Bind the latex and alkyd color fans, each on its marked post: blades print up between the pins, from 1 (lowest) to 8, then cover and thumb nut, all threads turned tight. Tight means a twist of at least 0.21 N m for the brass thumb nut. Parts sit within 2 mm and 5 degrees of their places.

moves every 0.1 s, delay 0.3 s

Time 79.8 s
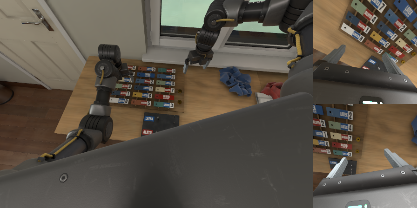C565 R553643371500600500596500527110e600548343 L450652355500600500596500527110e441621282 E484565

hold
B500500496
B501500487
B501500473
R502500500 B502500459
L503500500 B503500446
R503500499 L503499500 B504500436
B503500429
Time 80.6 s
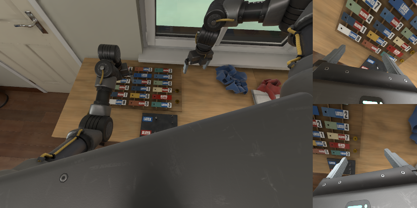C565 R553643371500600500596500527110e601548343 L450652355500600500596500527110e442621282 E484565

B504500424
B504500422
L501500500 B504500421
B504500423
B504500429
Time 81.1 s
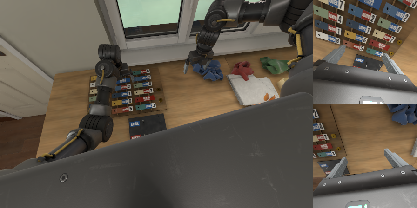C565 R554643371500600500596500527110e597548346 L450652355500600500596500527110e440621280 E484565

L499499499 B503500437
B502500449
B502500460
L498500499 B502500473
R498500501 B501500487
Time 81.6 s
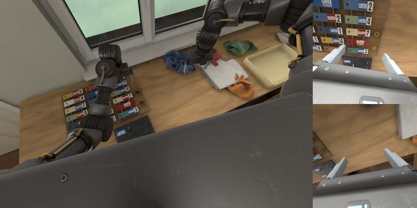C565 R554643371500600500596500527110e598548345 L450652355500600500596500527110e440621280 E484565

R497500501 L497501500
hold
hold
hold
R501500500
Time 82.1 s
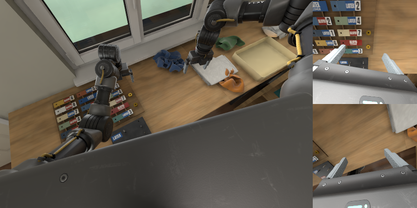C565 R553643371500600500596500527110e600548343 L450652355500600500596500527110e441621281 E484565

hold
hold
hold
hold
hold
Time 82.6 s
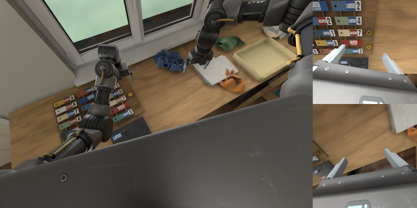C565 R553643371500600500596500527110e600548343 L450652355500600500596500527110e441621281 E484565

B500500497
B500500486
B500500469
R502500499 L502500500 B500500452
B500500440
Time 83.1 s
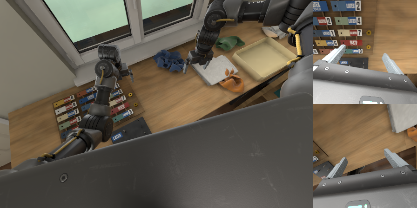C565 R553643371500600500596500527110e600548344 L450652355500600500596500527110e441621281 E484565

R504500499 L503499500 B500500432
B500500430
B500500435
B500500446
R498499500 B500500461
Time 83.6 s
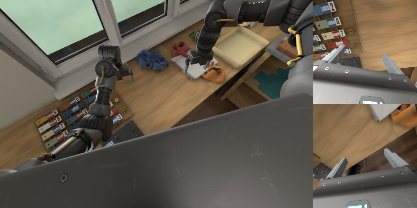C565 R554643371500600500596500527110e597548346 L450652355500600500596500527110e440621280 E484565

B500500478
R497500501 L498500500
L497500499
hold
hold
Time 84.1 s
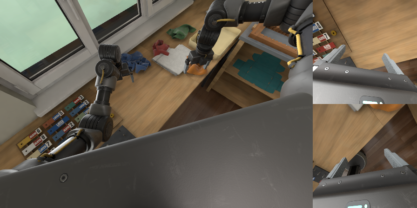C565 R553643371500600500596500527110e600548343 L450652356500600500596500527110e441621282 E484565

hold
hold
E509499
E532497
E565495
